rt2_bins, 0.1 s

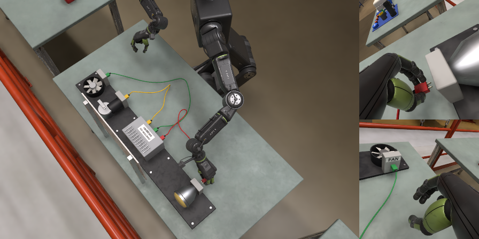R 421 64 174, 16 26 -95, 93 -35 6, 30, tips 15 24 124, 23 69 125, 6 69 125, -10 40 66, -22 39 60. L 193 830 64, 9 14 -99, 57 -82 -6, 14, tips 10 -34 124, 24 -63 125, 6 -63 126, -10 -43 56, -22 -41 51. Base. Camera 325 1247 1787, -3 -41 -91, -99 16 -3

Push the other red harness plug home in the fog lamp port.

0 128 128 128 128 128 128 176 128 128 128 128 128 128 128 128 128 128 128 128 128 128 128 130 129 128 128 128 128 254 128 128 128 128 128 128 128 128 128 128 128 128 128 128 128 128 128 128
